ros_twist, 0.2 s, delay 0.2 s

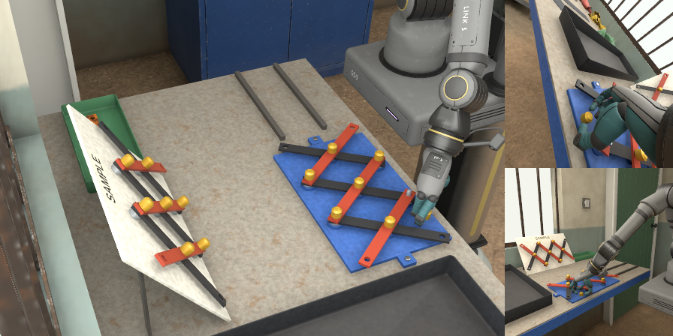R 304 412 10, 0 0 -100, 82 57 0, 17, tips 14 19 90, 14 60 91, 6 37 62. Base. Camera 907 1035 830, -31 -68 -66, -92 40 2

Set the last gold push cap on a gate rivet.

twist: {linear: {x: 0.003, y: -0.005, z: -0.003}, angular: {x: 0.00, y: 0.00, z: 0.00}}
gripper: {position: 0.010}
thumb: {thumb_x: 0.005, thumb_y: 0.024, thumb_z: 0.000}
index: {index_x: 0.005, index_y: -0.021, index_z: 0.000}
middle: {middle_x: 0.000, middle_y: 0.000, middle_z: 0.000}
cmd_vel: {linear: {x: 0.000, y: 0.000}, angular: {z: 0.00}}
